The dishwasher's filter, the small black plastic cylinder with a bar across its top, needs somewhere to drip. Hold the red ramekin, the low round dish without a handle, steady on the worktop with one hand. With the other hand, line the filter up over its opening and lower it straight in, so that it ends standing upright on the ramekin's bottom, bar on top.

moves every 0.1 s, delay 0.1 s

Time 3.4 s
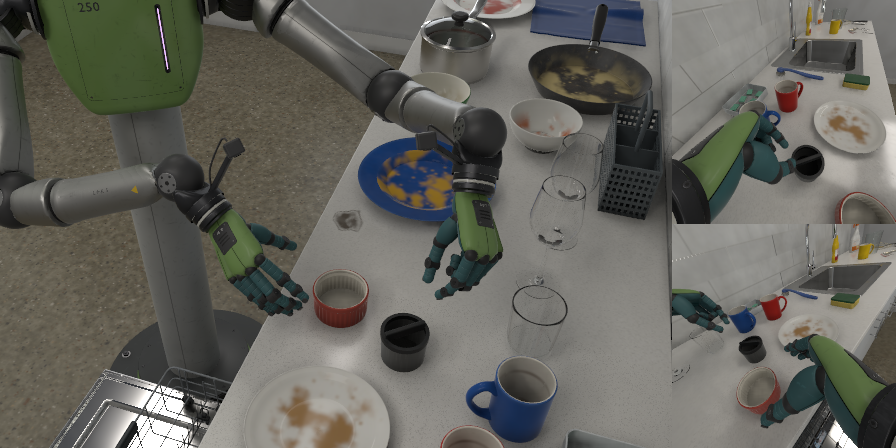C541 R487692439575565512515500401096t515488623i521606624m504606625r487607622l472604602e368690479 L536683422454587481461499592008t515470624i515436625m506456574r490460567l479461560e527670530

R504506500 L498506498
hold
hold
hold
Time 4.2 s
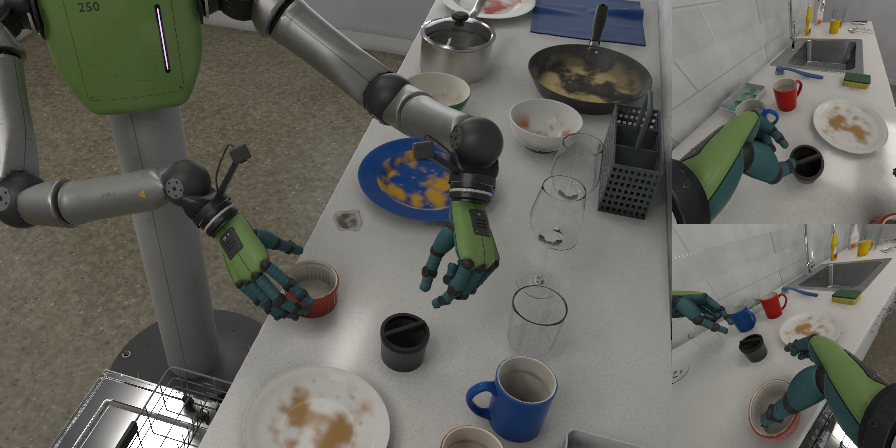C541 R488694439575565511515500401096t515488623i521606624m504606625r487607622l472604602e369690479 L535684421454587481461500592009t515470624i515436625m506456574r490460567l479461560e526671530

R486498508500501499500e486505501
R480499511500502499500
R477501513500502500500
R481502511
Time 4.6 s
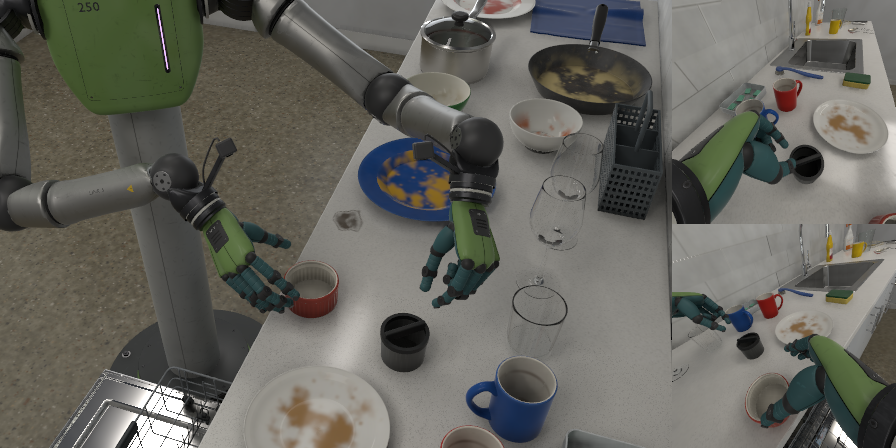C541 R480694444576564509512500401096t515488623i521606624m504606625r487607622l472604602e361694481 L535684421454587481461500592009t515470624i515436625m506456574r490460567l479461560e526671530

R486503508500501500500
R493502503
hold
hold
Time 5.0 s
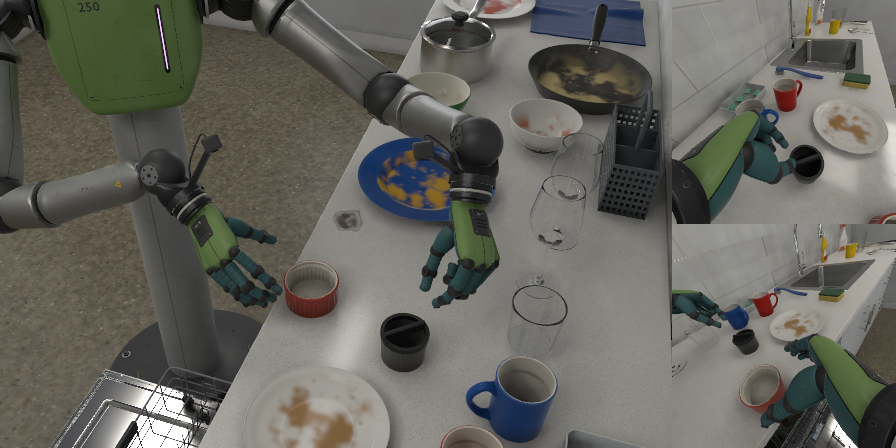C541 R476694446576564509511500401096t515488623i521606624m504606625r487607622l472604602e358696482 L535684421454587481461500592009t515470624i515436625m506456574r490460567l479461560e526671530

R500500500
hold
R504503501 L498502500
R510508501 L495507499
R517514502 L492513497
R522518503 L490517496
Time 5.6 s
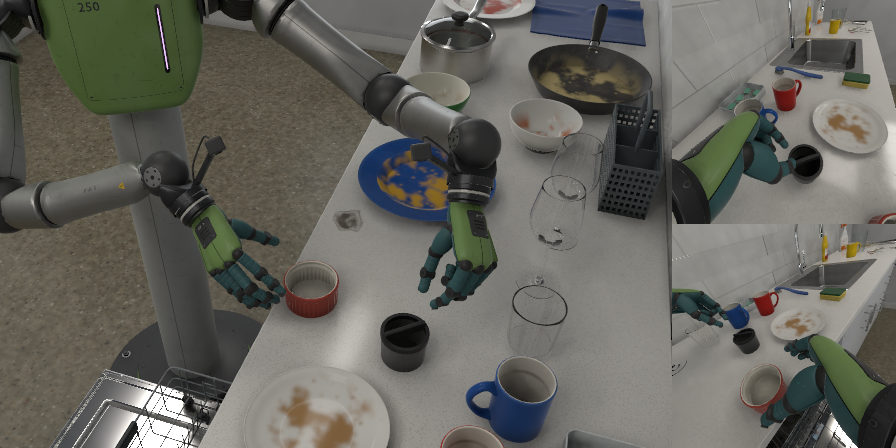C541 R479696446576564509512500401096t515488623i521606624m504606625r487607622l472604602e361696483 L534686421454587481461500592009t515470624i515436625m506456574r490460567l479461560e526673531

R523519504e517501506 L489518496
R520517503 L489519496
R515513502 L490518496500501500500
R511509502e507498500 L491515496
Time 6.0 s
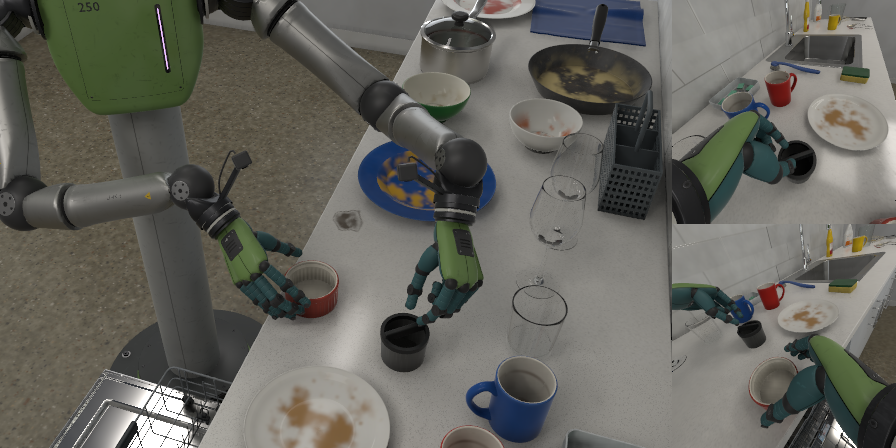C541 R488704447576564509512500401096t515488623i521606624m504606625r487607622l472604602e368697486 L529694419454587481462500592009t515470624i515436625m506456574r490460567l479461560e523677531

R506505501t500505501i500495501m500495500r500495500l500497502e503496496 L493512497
L495509498
Rt500504501i500495501m500495500r500495500l500497502 L498505499
R500500500t500506500i500494500m500495500r500495500l500496502
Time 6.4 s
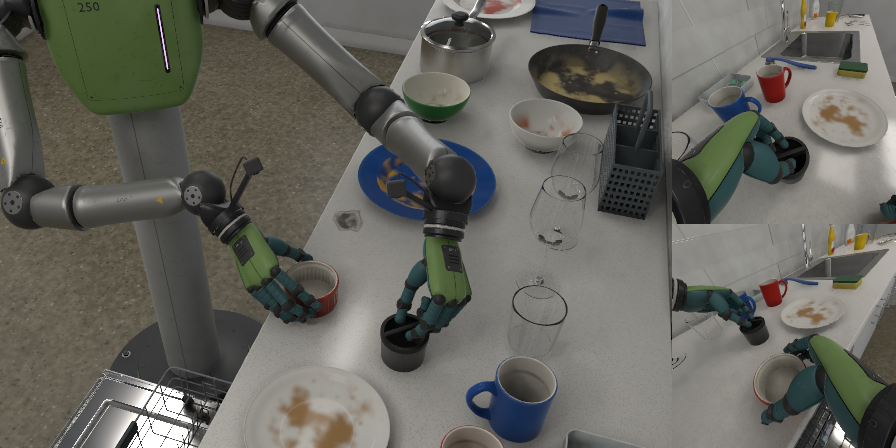C541 R490706448576564509512500401094t515493624i521601625m504602625r488602622l472602604e369696485 L527699418454587481462500593009t515470624i515436625m506456574r490460567l479461560e522678530

Rt500506500m500495500r500495500
Rt500505500i500501500m500495500r500495500l500497501
Rt500499500m500495500r500495500
Rm500499500r500495500 Lt500495500i500504500
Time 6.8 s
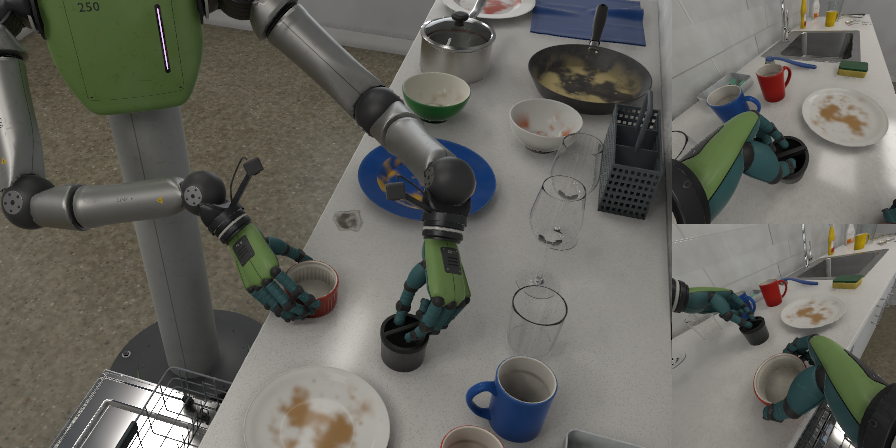C541 R490706448576564509511500401087t515496624i521599625m504597625r488596622l472597606e369696485 L527699418454587481462500593009t515470624i515436625m506456574r490460567l479461560e522679530

Rt500508501i500495500l500496502
Rt500515501i500492501m500498500 Lt500495500
Rt501519501i500491501m500496500 Lt500495500i501504500
Rm500495500r500497500 Lt500496500
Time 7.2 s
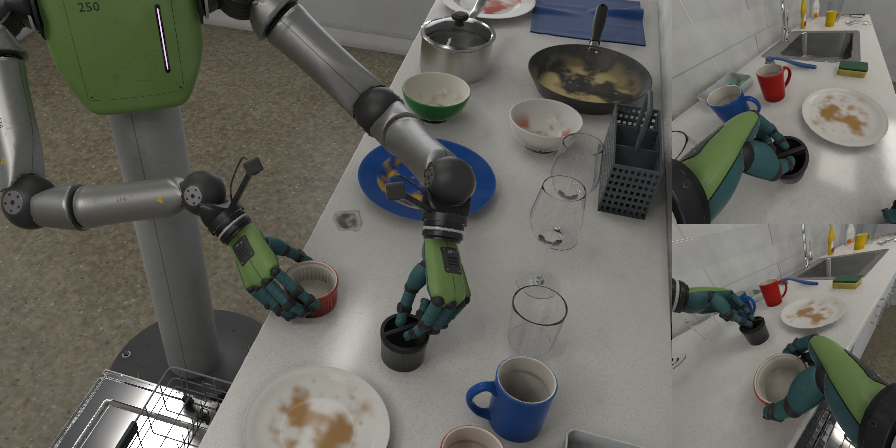C541 R490706448576564509511500401084t515498624i521598625m504596625r488593622l472594607e369696485 L527699418454587481462500593001t515465624i516440625m506456574r490460567l479461560e522679530

Rt501516501i499491501 Lt500496500i501504500
Rt500515501 Lt499500500i500503500
Lt500496499i500503499m500500499r500500499l500500499
Lt500494498i500505498m500500497r500500497l500500497
Lt501492498i501506498
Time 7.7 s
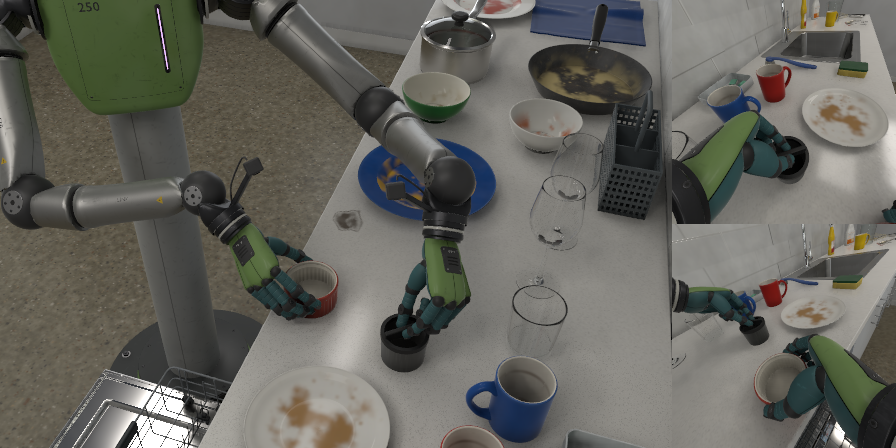C541 R490706448576564509512500401083t515498624i521597625m504596625r487592621l472593608e369696485 L527699418454587481462500593000t515463625i516443625m506456573r490460565l479461559e522678530

L500497500m500500497r500500497l501500497
L499490501m500500497r500500497
L496479503m500500497r500500497l500500498
L491468507500501500500m500500497l500499498
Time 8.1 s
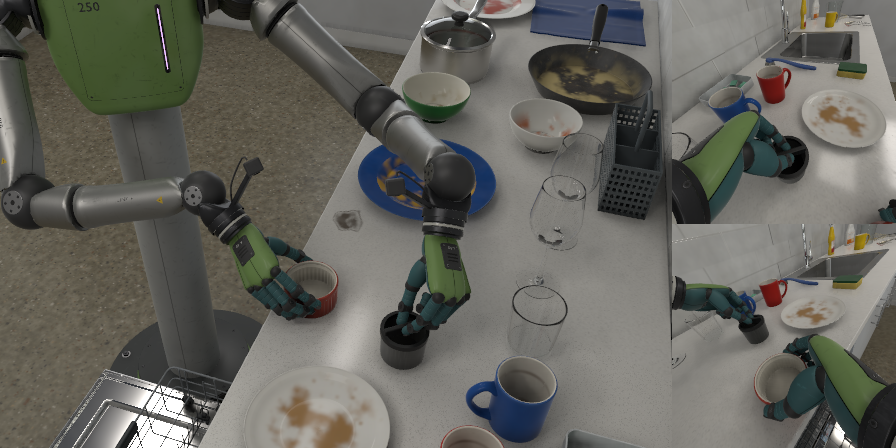C541 R490706448576564509512500401083t515498624i521597625m504596625r487592621l472593608e369696485 L526695419454587481462500593000t515462625i516443626m506456569r490460561l479460556e523677531

L485463512500503500500
L478466517500504500500m500500498r500499498l500499499
L473473521500503500500
L470481524501503501500e508499516
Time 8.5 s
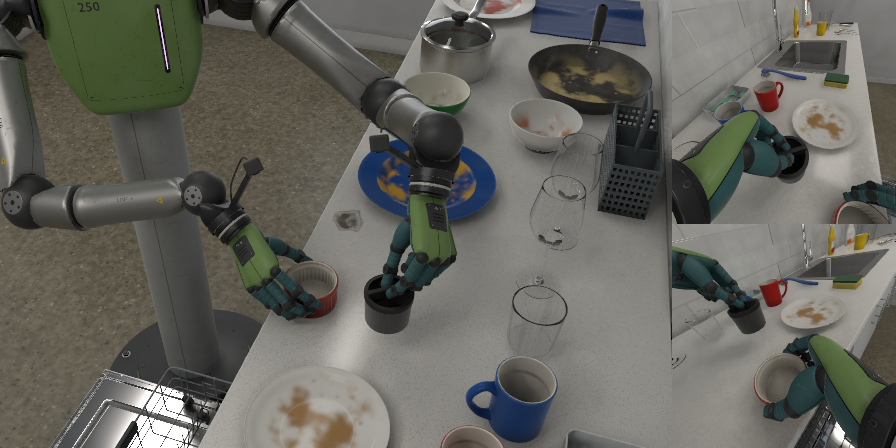C541 R490706448576564509512500401083t515498624i521597625m504596625r487592621l472593608e369696485 L517680426453587483466501594000t515462625i516443626m506456567r490459559l478459554e526676534

L468486526501504501500
L466491527500504501500
L465497527500503500500
L466503527500503500500
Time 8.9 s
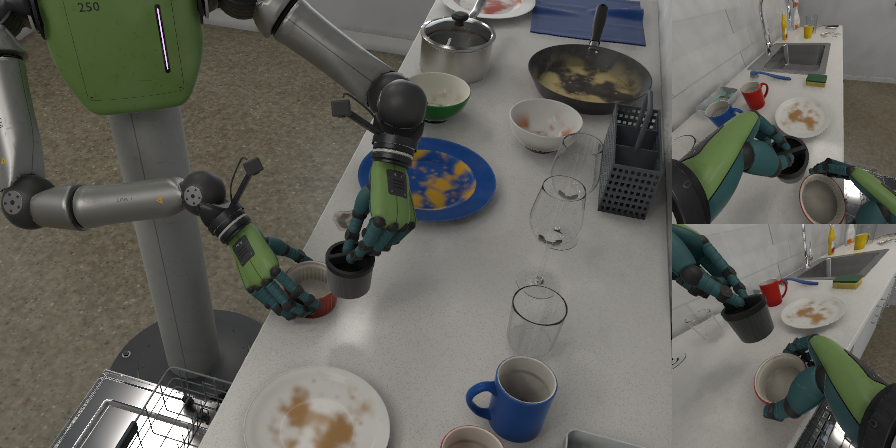C541 R490706448576564509512500401083t515498624i521597625m504596625r487592621l472593608e369696485 L502676438453587485470500595000t515462625i516443626m506456567r490459559l478459554e529677542

L469509524500504501500
L477513518
L485514512501502501500
L492513507
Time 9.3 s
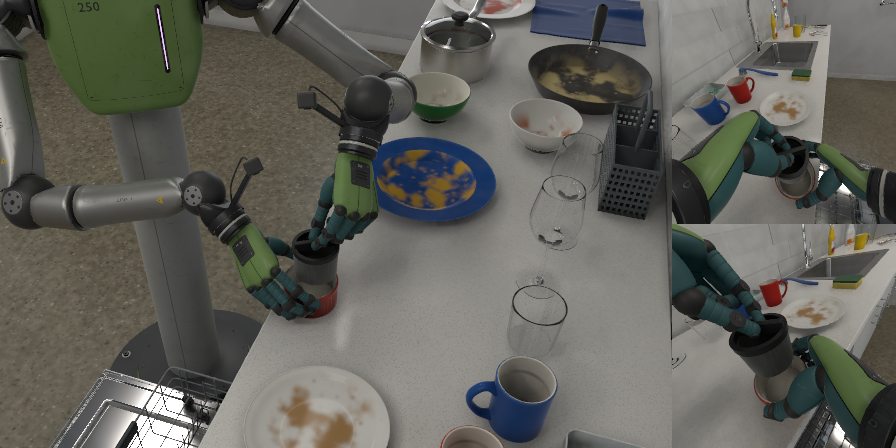C541 R490706448576564509512500401083t515498624i521597625m504596625r487592621l472593608e369696485 L492681446451586487474500597000t515462625i516443626m506456567r490459559l478459554e529681549

L496509502500501500500
hold
hold
hold
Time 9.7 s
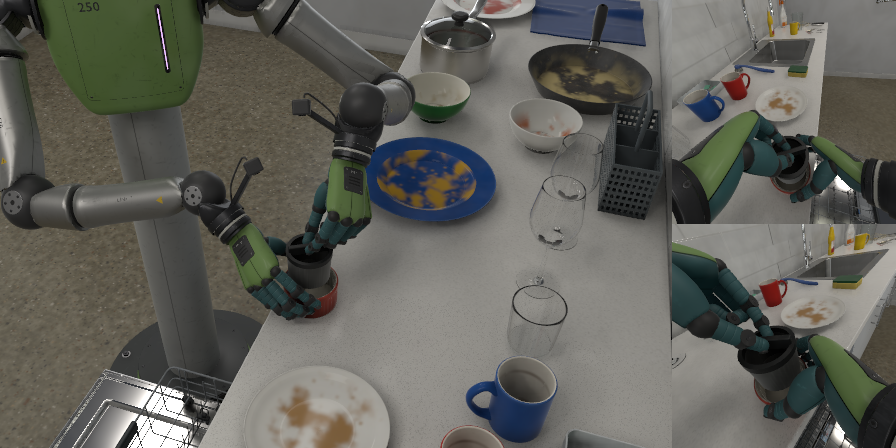C541 R490706448576564509511500401083t515498624i521597625m504596625r487592621l472593608e369696485 L491684447451586487475500597000t515462625i516443626m506456567r490459559l478459554e528682550

L500502501
L500506501
L500510501
L500514500
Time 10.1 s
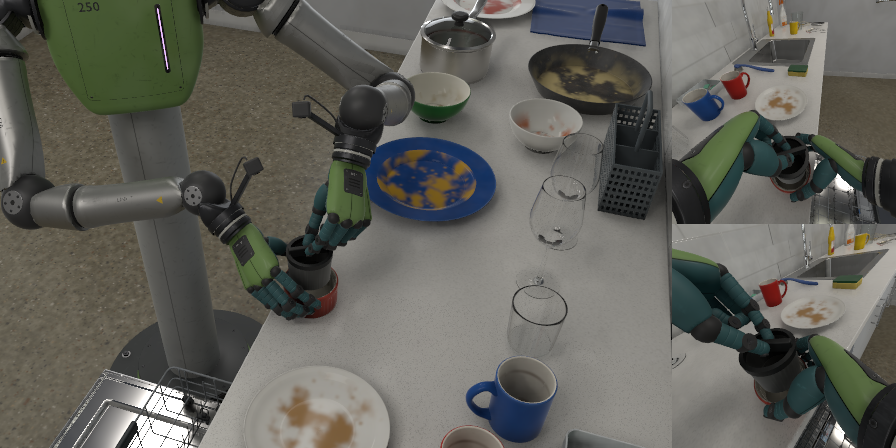C541 R490706448576564509511500401083t515498624i521597625m504596625r487592621l472593608e369696485 L491686447451586487475500597000t515462625i516443626m506456567r490459559l478459554e528682551

L500517500
L500518500
L500518500
L500516500
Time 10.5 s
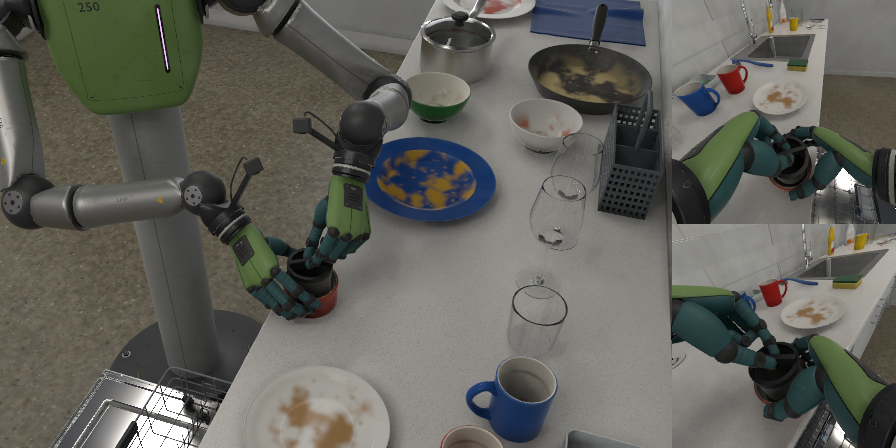C541 R490706448576564509511500401083t515498624i521597625m504596625r487592621l472593608e369696485 L491694447451586487475500597000t515462625i516443626m506456567r490459559l478459554e527685554

L500512500
L500508500
hold
L500502501
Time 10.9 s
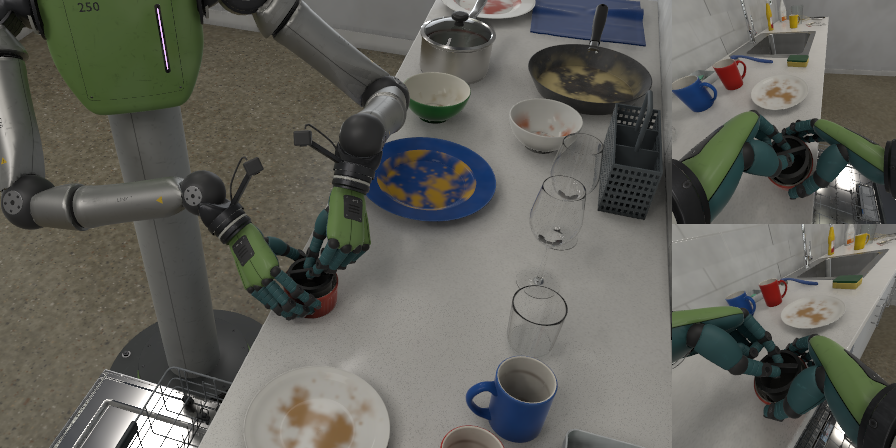C541 R490706448576564509511500401083t515498624i521597625m504596625r487592621l472593608e369696485 L491697447451586487475500597000t515462625i516443626m506456567r490459559l478459554e526686555

hold
Rt499515501i500491501r500496500
Lt500496499i500505499r500499500
Lt500499500i500502500r500499500
Lt500501500i500499500r500501500
Lt500501500r500501500
Lt500502500i500498500
Lt500503500i500497500
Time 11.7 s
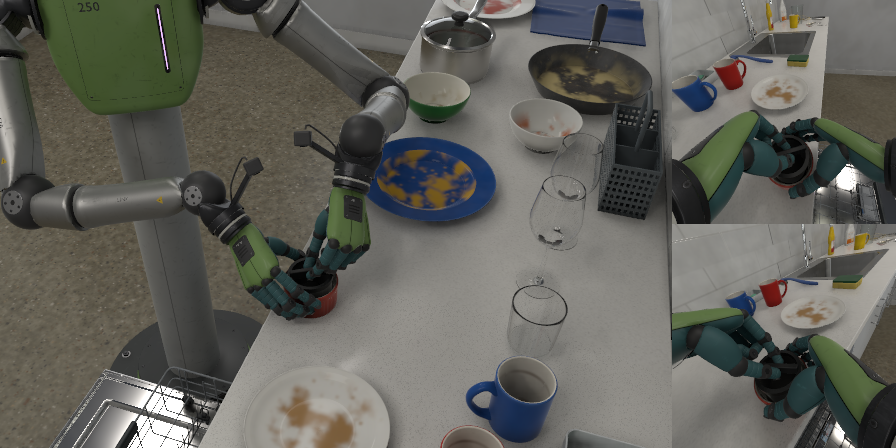C541 R490706448576564509511500401083t515498624i521597625m504596625r487592621l472593608e369696485 L491698447451586487475500597000t515463625i516441626m506456567r490459559l478459554e526686555

Lt500506500i499495500m500500501r500500501l500500501
Lm500501503r500500503l500500502
Li499498500m500500505r500500504
Lm500500505l500500502
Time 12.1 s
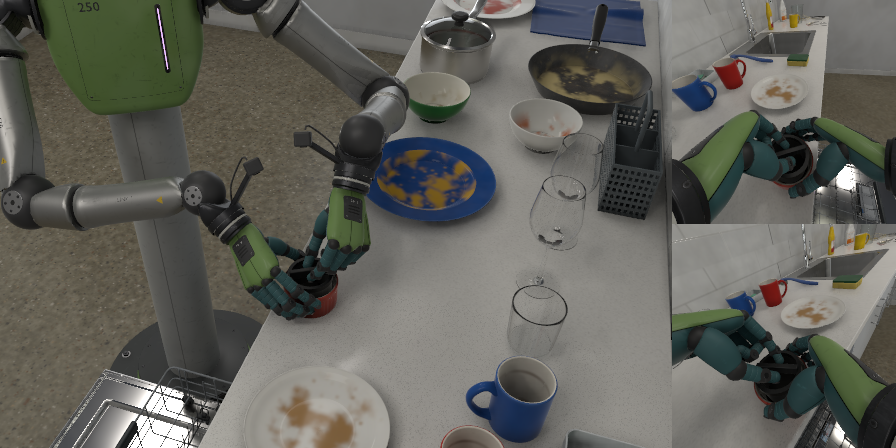C541 R490706448576564509511500401083t515498624i521597625m504596625r487592621l472593608e369696485 L491698447451586487475500597006t515469625i515437626m506457569r490459561l478459555e526686555

Rt499512501i500494501m500496500r501498500 L500499500m500501503r500500502
Rt500504500i500498500m500499500r500499500 L502493500m500500502r500500502l500500502
Rt500499500i500501500m500501500r500501500 L504486501m500500502
Rt500499500i500501500m500502500r500501500l500502500 L505480503r500500502l501502503
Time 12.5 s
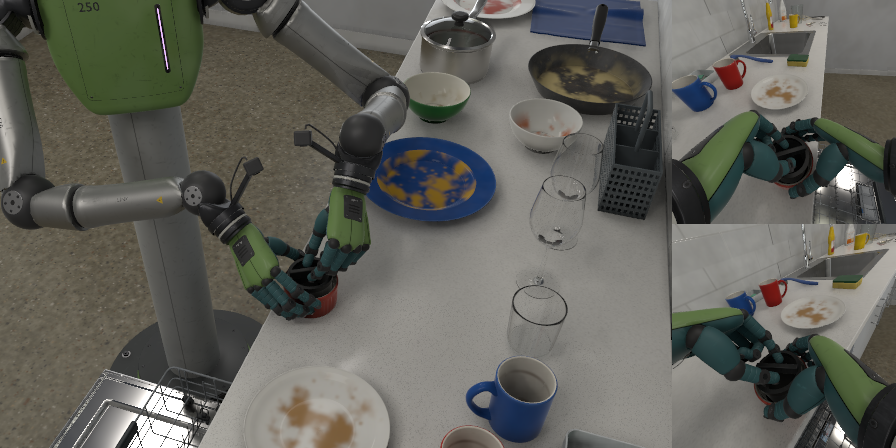C541 R490706448576564509511500401085t514497624i521597625m504596625r487592621l472593608e369696485 L491696447451586487475500597007t515469625i515437626m507457573r490459564l478459557e527685555

R498499500t500499500i500502500m500502500r500502500 L507475505t500502500i500499500
R490492499t500498500i500502500m500503500r500503500l500503499 L508472507t500507500i500493500l500501501
R481483497t500495500i500502501m500505500r500507500l500506497 L508474509t500512500i500488500
R472474496t500492499i500506499m500508500r500512500l501508496 L508474511t500514500i500486500
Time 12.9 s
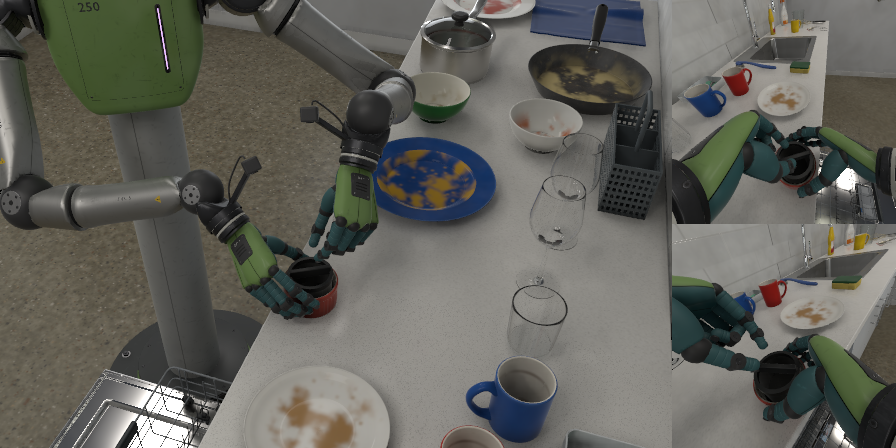C541 R487704447576564509511500401090t514494624i521600625m504599625r487595621l472595607e365696484 L494685450451586487475500597013t515473625i515433626m507457574r490460566l479461560e530680555

R467470496t501495499i500505499l500507496e473493487 L507475511
R469470497l499507496e475491487 L506479511l501500500
R473472497e479491489 L506482510
R479476498e484492491 L505486509
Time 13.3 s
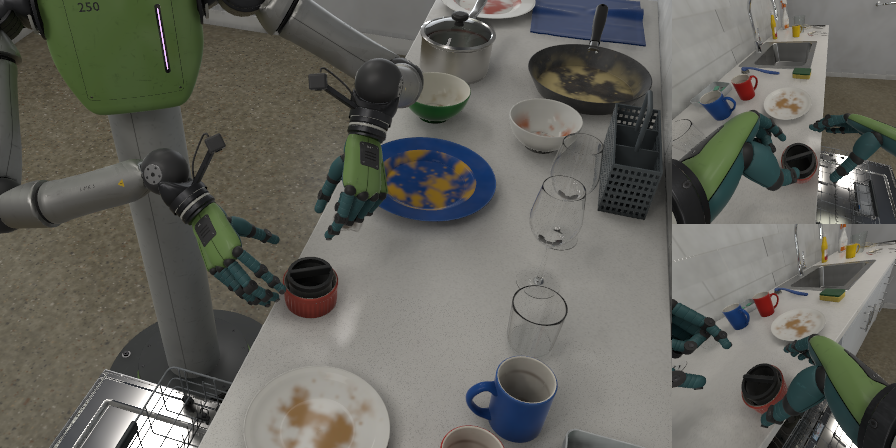C541 R474691446576564508511500401096t515488623i521605624m503606625r487606621l473601604e355693479 L497675454452587487475500597031t515485625i515421626m507457574r490460566l479461559e534676557

R483481498 L503490506
R491490499 L502495503
R497496499
L500500500
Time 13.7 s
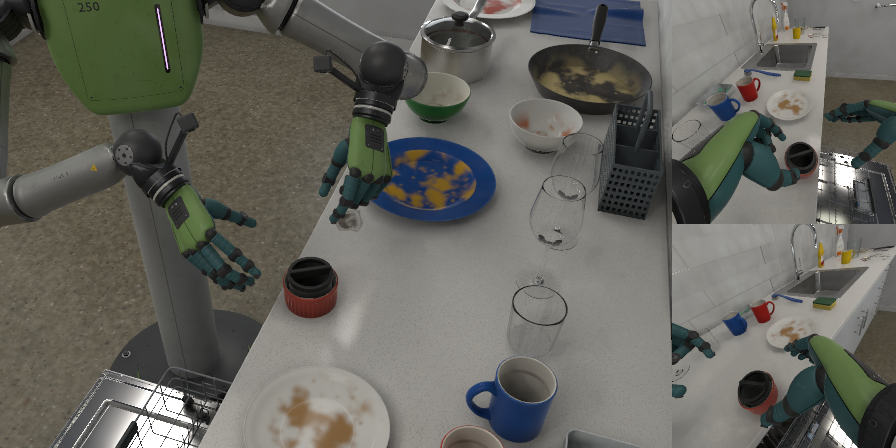C541 R468685445576564509511500401096t515488623i521606624m503606625r487606621l472602604e352691477 L499671457451586487475500597031t515485625i515421626m507457574r490460566l479461559e535674558

hold
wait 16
Rl500502499
hold
hold
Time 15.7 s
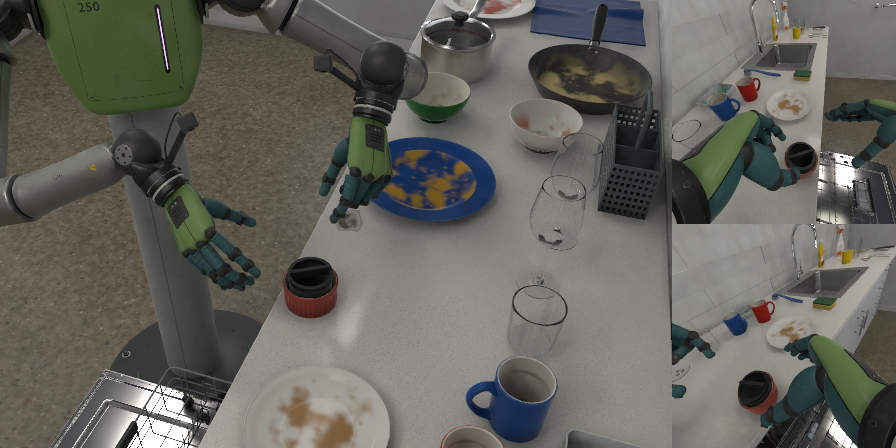C541 R468685445576564509512500401096t515488623i521606624m503606625r487606621l472603603e352691477 L499672457451586487475500597031t515485625i515421626m507457574r490460566l479461559e535674558

hold
hold
hold
hold
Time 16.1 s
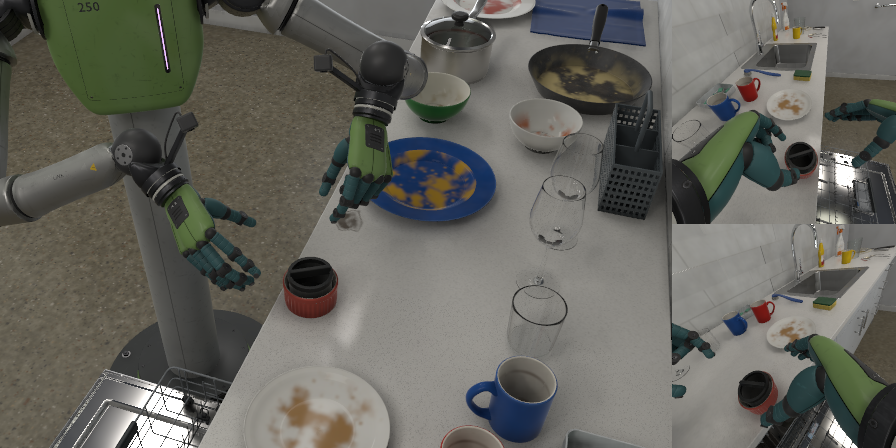C541 R468685445576564509512500401096t515488623i521606624m503606625r487606621l472604602e352691477 L499672457451586487475500597031t515485625i515421626m507457574r490460566l479461559e535674558

hold
hold
hold
hold
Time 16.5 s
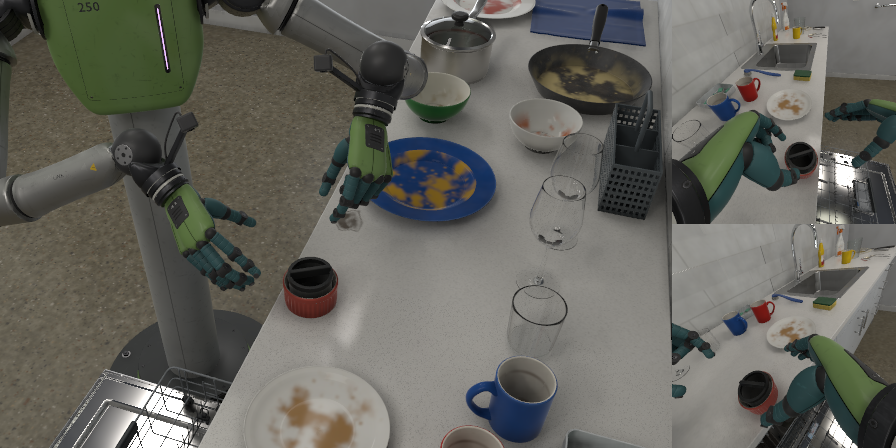C541 R468685445576564509512500401096t515488623i521606624m503606625r487606621l472604602e352691477 L499672457451586487475500597031t515485625i515421626m507457574r490460566l479461559e535674558

done
